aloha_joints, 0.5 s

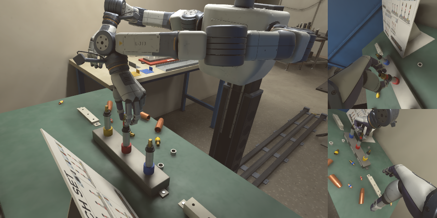R joints 69 82 -57 124 87 -66 12, 465 -302 231, 0 0 -100, 86 50 0, 96, tips 15 -12 123, 21 106 124, 4 106 125, -13 107 122, -28 104 102. L joints 94 -4 -101 62 82 -115 152, 578 9 155, 0 -1 -100, 0 -100 1, 21, tips 16 -29 124, 24 -64 126, 7 -65 125, -10 -40 66, -21 -39 60. Torso joints 692. Base. Camera 879 488 502, -60 -64 -48, -75 66 7
[1.642, -0.061, -1.763, 1.083, 1.439, -2.004, 2.654, 0.21, 0.016, -0.029, 0.124, 0.024, -0.064, 0.126, 0.007, -0.065, 0.125, -0.010, -0.040, 0.066, -0.021, -0.039, 0.060, 1.203, 1.428, -0.992, 2.156, 1.522, -1.145, 0.207, 1.00, 0.015, -0.012, 0.123, 0.021, 0.106, 0.124, 0.004, 0.106, 0.125, -0.013, 0.107, 0.122, -0.028, 0.104, 0.102, 0.692, 0.000, 0.000, 0.000]

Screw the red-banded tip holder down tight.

[1.640, -0.061, -1.760, 1.086, 1.436, -2.006, 2.646, 0.11, 0.015, -0.034, 0.124, 0.024, -0.058, 0.126, 0.007, -0.061, 0.125, -0.010, -0.040, 0.066, -0.021, -0.039, 0.060, 1.203, 1.429, -0.992, 2.156, 1.522, -1.144, 0.207, 1.00, 0.015, -0.012, 0.123, 0.021, 0.106, 0.124, 0.004, 0.106, 0.125, -0.013, 0.107, 0.122, -0.028, 0.104, 0.102, 0.692, 0.000, 0.000, 0.000]
